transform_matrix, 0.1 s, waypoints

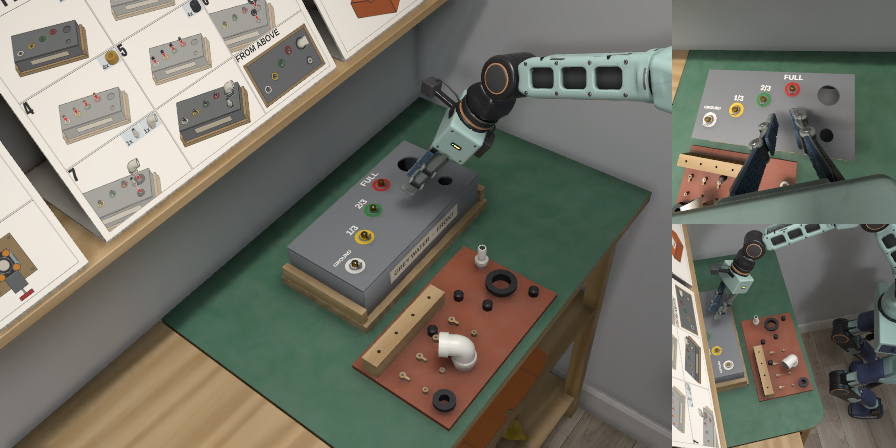R 678 170 953, 42 34 -84, 64 -77 1, 24. Base. Camera -160 704 1871, 64 -28 -71, -49 -87 -10
matrix: 0.643 0.643 0.416 0.678 0.545 -0.766 0.342 0.170 0.538 0.007 -0.843 0.953; gripper: 0.024
base: 0.000 0.000 0.000

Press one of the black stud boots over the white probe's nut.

matrix: 0.620 0.682 0.388 0.618 0.576 -0.731 0.364 0.146 0.532 -0.002 -0.847 0.948
